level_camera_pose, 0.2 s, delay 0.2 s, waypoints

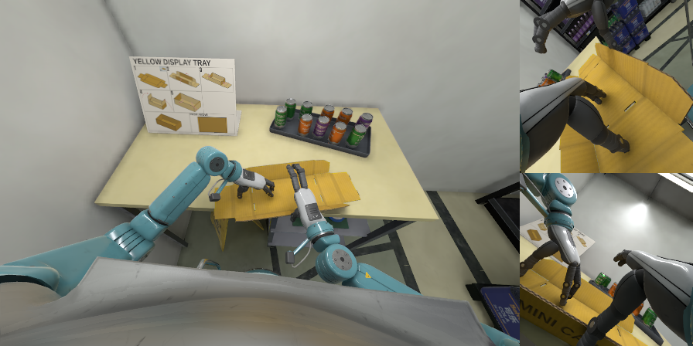R 94 476 253, -24 68 70, -8 -73 68, 96, tips 16 -37 106, 21 130 107, 4 130 108. L -17 553 286, 2 100 2, -100 3 -9, 95, tips 16 7 124, 21 -106 124, 2 -101 126. Base. Camera 1419, 0 82 57, 100 0 0
R523619313476568570492427568096t500500500i500500500m500500500 L496638321502600502400503491095t500500500i500500500m500500500 B500500500

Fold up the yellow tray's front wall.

R523620319479579558490439579096t499501501m500501500 L495641320498600499400498492096t500501500m505498501
